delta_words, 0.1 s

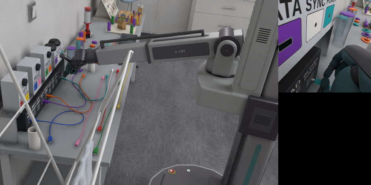R -338 824 1621, -47 88 0, -1 -1 100, 0, tips 17 41 103, 20 54 101, 7 34 77, -8 29 70, -18 31 63. Base. Camera 874, 5 48 88, 99 -10 0

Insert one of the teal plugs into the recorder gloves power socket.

R right 22 up 7 ccw 2 tipleft 1 open 9t500487502i498513504m499502508r499502505l500501503
